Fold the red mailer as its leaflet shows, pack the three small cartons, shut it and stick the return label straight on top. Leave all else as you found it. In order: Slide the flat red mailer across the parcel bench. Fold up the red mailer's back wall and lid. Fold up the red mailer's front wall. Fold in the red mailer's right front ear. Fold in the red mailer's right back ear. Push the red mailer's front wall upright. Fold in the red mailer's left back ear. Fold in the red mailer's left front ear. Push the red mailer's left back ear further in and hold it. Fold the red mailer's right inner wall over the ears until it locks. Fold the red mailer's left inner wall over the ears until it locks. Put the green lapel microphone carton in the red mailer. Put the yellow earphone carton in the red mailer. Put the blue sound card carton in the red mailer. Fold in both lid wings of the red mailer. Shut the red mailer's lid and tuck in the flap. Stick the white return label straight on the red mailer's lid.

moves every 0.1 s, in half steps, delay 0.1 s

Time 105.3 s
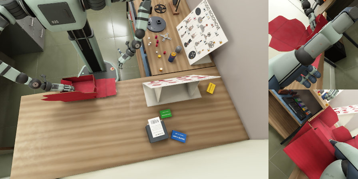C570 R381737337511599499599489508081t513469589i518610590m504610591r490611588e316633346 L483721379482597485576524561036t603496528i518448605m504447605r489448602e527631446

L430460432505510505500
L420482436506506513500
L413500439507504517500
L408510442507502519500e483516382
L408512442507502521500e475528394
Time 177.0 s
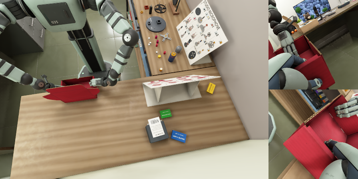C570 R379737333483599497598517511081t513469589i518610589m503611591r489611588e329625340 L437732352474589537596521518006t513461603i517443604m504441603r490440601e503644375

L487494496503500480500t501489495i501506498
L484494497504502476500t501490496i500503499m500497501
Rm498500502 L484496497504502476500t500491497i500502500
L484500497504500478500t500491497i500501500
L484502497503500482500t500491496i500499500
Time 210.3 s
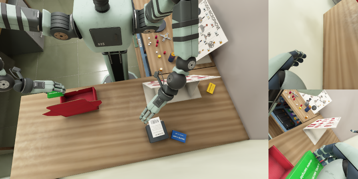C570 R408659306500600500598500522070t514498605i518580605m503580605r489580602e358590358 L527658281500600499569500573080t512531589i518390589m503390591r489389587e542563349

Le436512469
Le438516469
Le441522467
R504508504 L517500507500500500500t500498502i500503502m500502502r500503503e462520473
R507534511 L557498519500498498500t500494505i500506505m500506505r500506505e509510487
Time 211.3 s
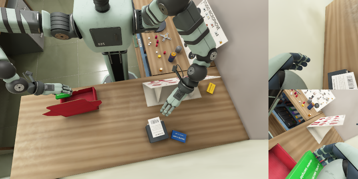C570 R411674309500600500598500521070t514498605i518580605m503580605r489580602e356595355 L553658289502600498564500577080t512520599i518401598m503400600r489400596e535567341

R509562515 L602496533498492496500t500507495i500501501m500501501r500501501
R507562513 L602498533498492496500t500504497i500501501m500501501r500501501
R507562511 L603498537498492496500t500498500
R505562510 L603498541498492498500t500496502
R501562508500502502500 L599500542496492498500t500496502
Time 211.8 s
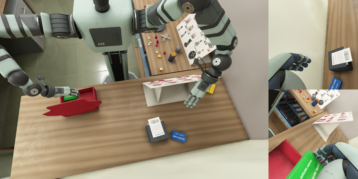C570 R413692312501600500598499521070t514498605i518580605m503580605r489580602e356601348 L580657298506600497559499581080t512521598i517403600m503403601r489402598e552569346

R500564506e507528468 L599500544496492496500t500495502i500504501m500503500
R500564504e507532468 L597500544498492496500t500501500i501500500m500500499
R500564504 L594502548498492496500t500500501i500499500m500499500
R498564504 L594502552498492496500t500501500i500498499m500499500
R498564504 L594504556498492496500
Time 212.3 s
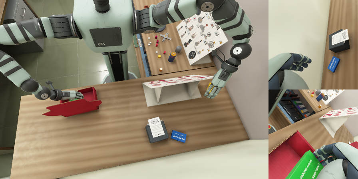C570 R413710313500600501598500520070t514498605i518580605m503580605r489580602e358609340 L607658310509599495553500585080t512518599i518404600m503403601r489403598e569574355

R500562504498500500500 L592504558498492496500
R500562502 L589506560498492496500
R498564502 L585506559496492496500
R498560502 L585506561496492496500
R498550502 L585506563498492496500
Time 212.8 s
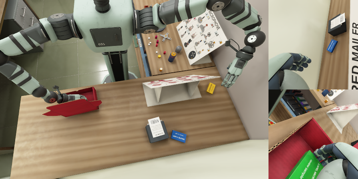C570 R413728313500600500598500521070t514498605i518580605m503580605r489580602e362619330 L632660325512599494546500589080t512518600i518404600m503403601r489403598e585584369

R498536502 L581506561498492496500
R498522502 L572504552498492496500
R498512502 L562502545498494498500e535590543
R498506502 L547500536498496498500e528592528
L522500520e513552511
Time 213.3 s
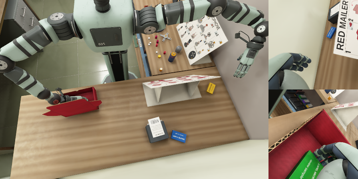C570 R413736313500600500598500521070t514498605i518580605m503580605r489580602e365625326 L653662340515599493541501591080t512518600i518404600m503403601r489403598e598609386

R498502500 L503498506500498498500e502510500
Le500500498
R496500502
L498496502
hold
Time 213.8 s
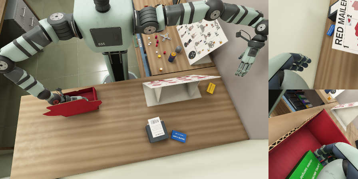C570 R413736313501600500598500521070t514498605i518580605m503581605r489580602e365625326 L654662340516599493540500592080t512518600i518404600m503403601r489403598e599611386

hold
hold
hold
L494496501
hold
L496496504
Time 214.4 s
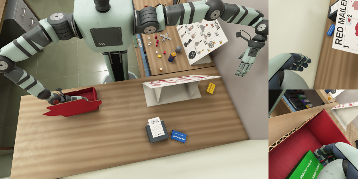C570 R413736313500600500598500521070t514498605i518580605m503580605r489580602e365625326 L654662340516599493540500592080t512518600i518404600m503403601r489403598e598611386

hold
hold
Rt499509501i500495501 L498518498498500496500
Rt500503500i500498500m500499500r500499500 L500540496497500490500
R498498502t500499500i500501500m500501500r500501500 L500548498495500490500
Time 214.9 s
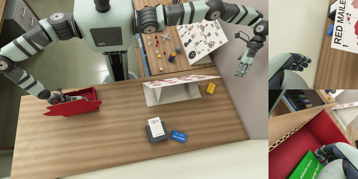C570 R413736313500600500598500521070t514498605i518581605m503581605r489580602e365625326 L654665340518598492540500592080t512518600i518404600m503403601r489403598e598610385

R498488502 L498546498495500490500
R500464502i500501500m500501500r500501500e487474515 L500546498495502490500
R500438500t500500501i500501500m500501500r500501500e482460525 L500546498495502490500
R500422500t500498500i500503500m500503500r500503500e479450532 L500546498495500490500
R498412504t500495499i500505500m500505500r500506500e476448542 L502548498495498490500
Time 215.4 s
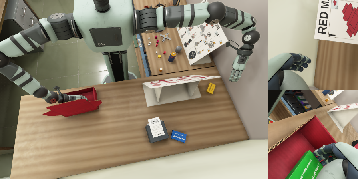C570 R413726313500600500598500521075t514495605i518583605m503582605r489582602e363620329 L655678339527595488540500591080t512518600i518404600m503403601r489403598e598610379

R490410503500502500500t500497499e476452550 L500546500
R476416502500506500500t499498500e473460560 L498546502498500498500
R450432500502512500500e466478573 L498544502
R430450500502518500500e465496579 L498544504
R420460501500520500500e478482568 L496544502
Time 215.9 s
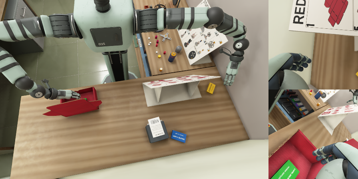C570 R406705313500600500599500514081t513491604i518587605m503587605r489587602e354609346 L656691339531594486540500592080t512518600i518404600m503403601r489403598e599615377

R414464501500522500500e498452548 L496544500
R410466501500522500500e514432529 L500548500
R411466503500522500500e521432518 L502546500
R411466503500524500500e523438510 L500528502
R409466503500524502500e524450504
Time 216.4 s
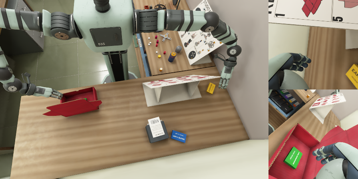C570 R382695313500600500600500493081t513492604i518587605m503587605r489587602e354597359 L655704338531594486540500592080t512518600i518404600m503403601r489403598e600623380

R407468502500522502500e522462500
R413470503500520500500e514476499
R444480503500514500500e506488500
R480492502e502496500
hold
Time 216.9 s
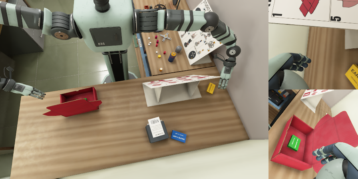C570 R363688313500600500597500476081t513492604i518587605m503587605r489587602e358588359 L655704339531594486540500592080t512518600i518404600m503403601r489403598e600624381

hold
hold
hold
R498502502
R496502500 L500498502
hold
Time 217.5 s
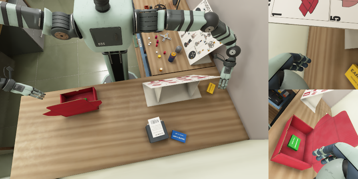C570 R363688313500600500597500476081t513492604i518587605m503587605r489587602e358588359 L655704339531594486540500592080t512518600i518404600m503403601r489403598e600624381

hold
hold
R500504502 L500502502
R500514502e500516500 L500512502e500514498
R498530502e500532500 L498528502e500530498
R498544502e500544498 L498542500e500542500
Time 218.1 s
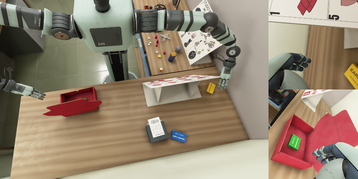C570 R363690313500600500597500476081t513492604i518587605m503587605r489587602e358589359 L655706339531594486540500592080t512518600i518404600m503403601r489403598e600625381

R500552502e498550496 L500552500e500548502
R500550502e498550498 L500550502e500550502
R498544502e498544500 L500544504e500544500
R498540502e498542500 L500538502e500540500
R500536502e500538500 L498536502e500536498
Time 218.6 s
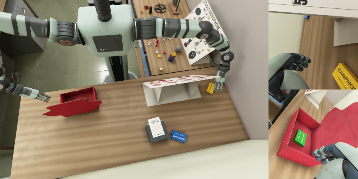C570 R363703313500600500597500476081t513492604i518587605m503587605r489587602e358602359 L655719339531594486540500592080t512518600i518404600m503403601r489403598e600638381

R500528502e504532502 L498528502e500532494
R498514502e504520504 Le500518494
Re502506502
hold
L498500504
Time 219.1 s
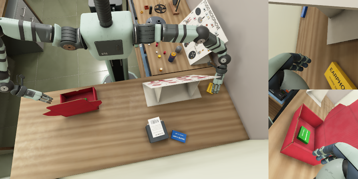C570 R363709313500600500597500476081t513492604i518587605m503587605r489587602e358609359 L656724338531594486540500592080t512518600i518404600m503403601r489403598e600644381

hold
L500502502
L500516506500510498500
R500500502 L501528510500518498500
L503534510500512500500
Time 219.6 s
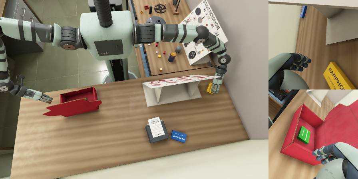C570 R363709313500600500597500476081t513492604i518587605m503587605r489587602e358609359 L655726339531594485543500590080t512518600i518404600m503403601r489403598e600646382

L501534506500504500500
L500532502
L500526500
L500522502
L500516502
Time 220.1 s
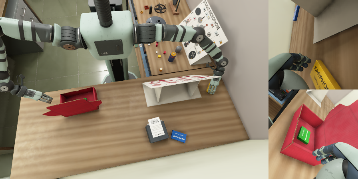C570 R363709313500600500597500476081t513492604i518587605m503587605r489587602e358609359 L656735340530594484548500588080t512518600i518404600m503403601r489403598e600653388

L498508502
hold
hold
hold
Lt500496502i500502502m500503502r500504502
Lt500495503i500504503m500505503r500506503
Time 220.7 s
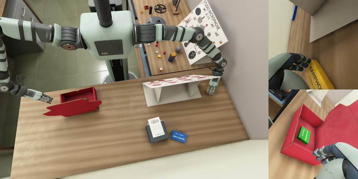C570 R363709313500600500597500476081t513492604i518587605m503587605r489587602e358609359 L656738340530594484548500588080t512518600i518404600m503403601r489403598e599654390

Li500505503
Lt500494502i500508503m500505502r500505502
Lt500493503i500507503m500505502r500504501
Lm500505501r500504501
Lt500497501m500504500r500505500
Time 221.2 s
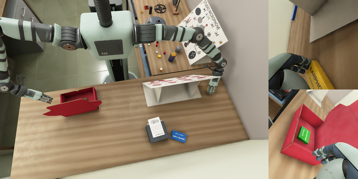C570 R363709313500600500597500476081t513492604i518587605m503587605r489587602e358609359 L656738340530594484548500588080t512510603i518411604m503410605r489410602e599654390

Lt500502499i500498499m500505500r500506500
Lt501500500i500501500m500501500
Lt500494502i500503501
Lt500488503i500505501
Lt500486503m500502500
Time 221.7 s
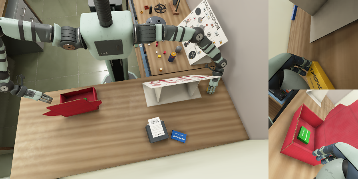C570 R363709313500600500597500476081t513492604i518587605m503587605r489587602e358609359 L656738340530594484548500588080t513511603i517413605m503414605r489417602e599654390

Li500505501m500504500
Lt500488503r500501500
Lm500503501
Lm500502501
hold
R500496502 L500498502
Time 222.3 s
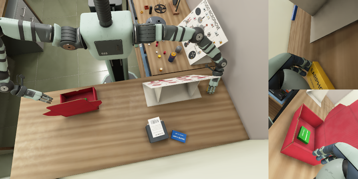C570 R363709313500600500597500476081t513492604i518587605m503587605r489587602e358609359 L656737340530594484548500588080t512510603i517414605m503415606r489418602e599654390

R500484502e500486500 L500486502e500486500
R500468502e500468500 L500468502e500470500
R500454502e502456500 L498452502e500456498
R498450502e502454502 L498446502e500450494
R498454502e502456502 L498450502e500454496
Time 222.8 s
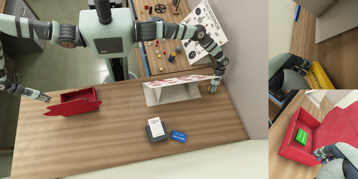C570 R363702313500600500597500476081t513492604i518587605m503587605r489587602e359602359 L656731340530594484548500588080t512510603i517414605m504415606r489418602e600648389

R498460502e500460500 L498456502e500458500
R500458502e500460500 L498458502e500458500
R500460502e500460498 L498460502e500460500
R498470502e496468496 L498468502e500468506
R498486502e494482496 L498482502e499482508
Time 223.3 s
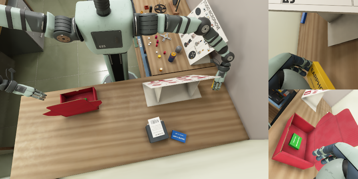C570 R363690313500600500597500476081t513492604i518587605m503587605r489587602e359591360 L656719340530594484548500588080t512510603i517414605m504415606r489418602e600637389

Re496496498
hold
Lt501487503
hold
L502496502
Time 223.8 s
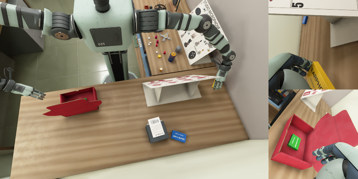C570 R363689313500600500597500476081t513492604i518587605m503587605r489587602e358589359 L656718340530594484548500588080t512509604i517414605m504415606r489418602e599634390

L502480502
L500462502
L494452501
L494450500
L496438500
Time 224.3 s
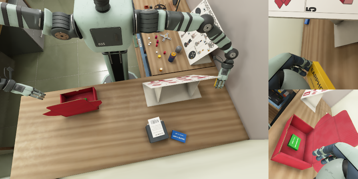C570 R363689313500600500597500476081t513492604i518587605m503587605r489587602e358589359 L656711340531594485547499588080t512509604i517414605m504415606r489418602e600631386

Re500500502 L496414502e500468480
Re500500502 L494394500e500458480
Re500500500 L494386501e497450488
L490392503e497436494
L486392501500502500500e489418491
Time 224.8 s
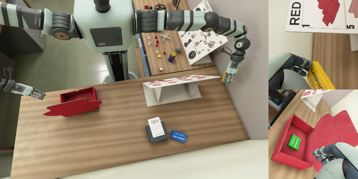C570 R363689313500600500597500476081t513492604i518587605m503587605r489587602e358589359 L656688339531594484548500588080t512509604i517413605m504415606r489418602e600622380

L474400496e477398482
L457408486e464384469
L436424477e449382460
L416446467502502500500e437390459
L405468460502504500500e432408452
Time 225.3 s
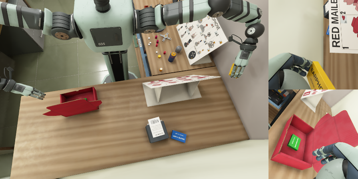C570 R363689313500600500597500476081t513492604i518587605m503587605r489587602e358589359 L647662336531594483548500588080t512509604i517413605m504415606r489418602e592594374

L399484460500504502500e433432440
L397492459500504502500e433448436
L399498462500504502500
L399498464500504502500
L398498467500506502500
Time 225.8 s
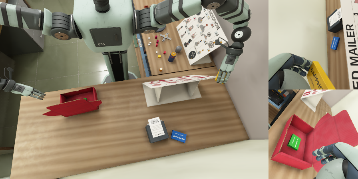C570 R363689313500600500597500476081t513492604i518587605m503587605r489587602e358589359 L621657324530594482551500586080t512509604i517413605m504415606r489418602e573575359

L401498464500506500500
L410500452500506500500
L421502439
L428502428500506502500
L430502422500506502500
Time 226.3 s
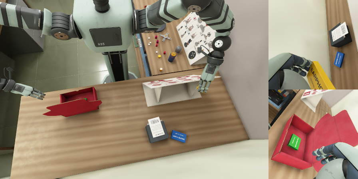C570 R363689313500600500597500476081t513492604i518587605m503587605r489587602e358588359 L595657311530594481555500584080t513509604i517413605m504414606r489418602e553569347

L428502426500506502500
L424502429500506500500
L419502435500504500500
L413502441500504500500t499487503e424512472
L410502446e422512477
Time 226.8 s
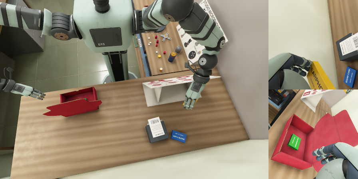C570 R363689313500600500597500476081t513492604i518587605m503587605r489587602e358588359 L574658290528594480559499581080t513509604i517413605m504414606r489418602e536570338

L408502452498504500500e421512485
L405500458498504502500e428506500
L403500464500504502500e442492517
L402500472500504500500e457482531
L399500480e465480533
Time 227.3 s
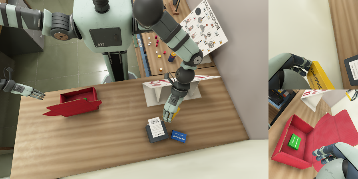C570 R363689313500600500597500476081t513492604i518587605m503587605r489587602e358588360 L548659277527594479562500578080t511509604i517413605m504414606r489418602e516571337

L399500486498502500500t501488503e469482534
L399500490498504500500e475484532
R502498502 L394502497500504500500e479486530
L393502505500504500500e484486529
L395502511e488488525
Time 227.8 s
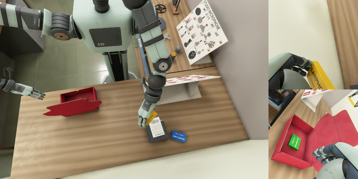C570 R363689313500600500597500476081t513492604i518587605m503587605r489587602e358588360 L516660272527594478564499576080t512509604i517413605m504414606r489418602e507565348

L394500519500504502500e492490521
L398500526500504502500e495492518
L399502532500504500500e497494514
L401504538500506500500e497498508
L404502544e498498504
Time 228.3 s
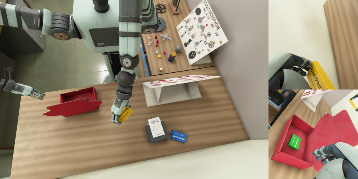C570 R363689313500600500597500476081t513492604i518587605m503587605r489587602e358588360 L490660277526594477567499575080t512509604i517413605m504414606r489418602e506563353

L406502550500506502500e498502500
L409502557500506500500e497504494
L413504563500506500500e493508489
L433502555500506502500e493508489
L467500529e495506494
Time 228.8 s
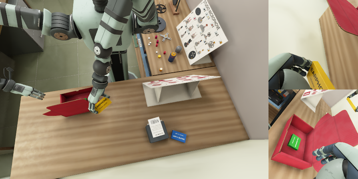C570 R363689313500600500597500476081t513492604i518587605m503587605r489587602e358588360 L464661290525594476570500571080t512509604i517413605m504414606r489418602e505563353

L493498509e498504496
Le498502496
hold
B500500497
B500500488
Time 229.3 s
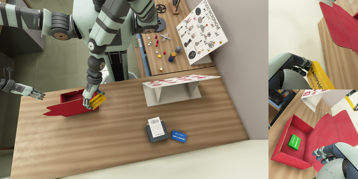C570 R363689313500600500597500476081t513492604i518587605m503587605r489587602e358588359 L460661294524594476572500570080t512509604i517413605m504414606r489418602e505563352

B500500473
Lt502487503m499503500 B500500458
B500500446
B499500438
B499500431
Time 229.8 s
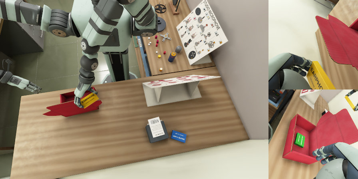C570 R353689326500600500594500465081t513492604i518587605m503587605r489587602e355588373 L448661296521594473579500561080t513508604i517413605m503414606r489418602e499563348

Lt499488502 B500500428
B500500429
B500500434
B499500443
B499500452
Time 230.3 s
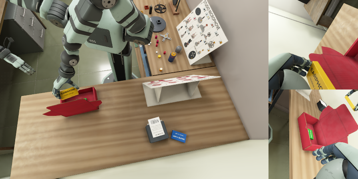C570 R339689360500600500581500442081t513492604i518587605m503587605r489587602e352588405 L422661306513594469592500538080t513508604i517413605m503414605r489418602e485563343

B500500465
B500500480
L504500498
L504500498500500500500
hold
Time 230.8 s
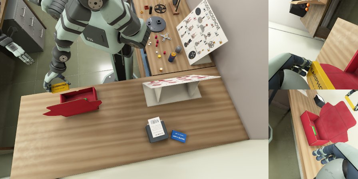C570 R335689375500600500574500433081t513492604i518587605m503587605r489587602e354588419 L412661312509594467596500527080t513508604i517413605m503414605r489418602e479563342

Lt499488502i501505501m500503500
hold
hold
hold
hold
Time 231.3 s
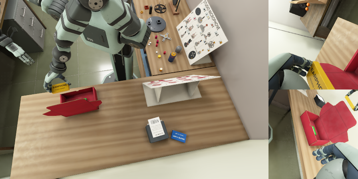C570 R335689375500600500574500433081t513492604i518587605m503587605r489587602e354588418 L412661312509594467596500528080t512509604i518413605m503414605r489418602e479563342

hold
Le505508472
Le512516438
L503498501e515524424
Le511532425
